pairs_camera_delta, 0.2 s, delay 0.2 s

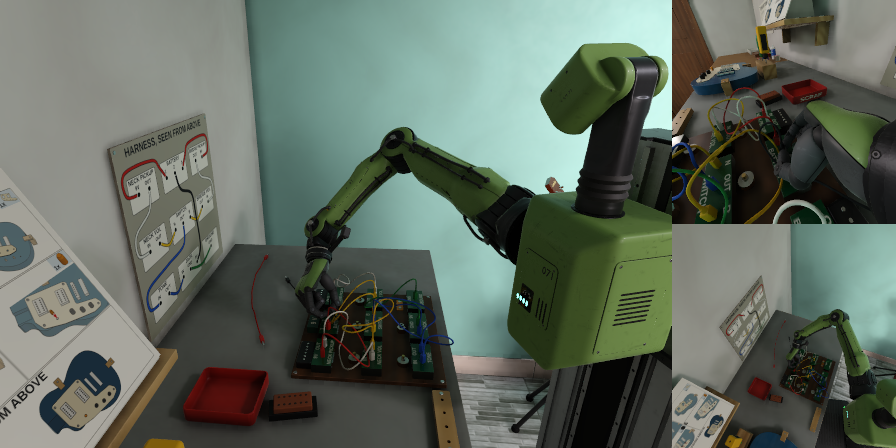R -15 212 980, 44 89 -13, -70 25 -67, 0, tips 18 35 106, 19 54 109, 7 45 63, -10 43 56. Base. Camera 1412, -2 -92 -38

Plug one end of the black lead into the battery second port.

position x=+0 y=+1 z=+1 rotation rx=+0.0 ry=+0.3 rz=+0.2 thumb thumb_x=+3 thumb_y=+22 thumb_z=-14 index index_x=+4 index_y=-20 index_z=-15 middle middle_x=+0 middle_y=+0 middle_z=+0 ring ring_x=+0 ring_y=+1 ring_z=-1 | base forward=+0 left=+0 turn_left=+0.0
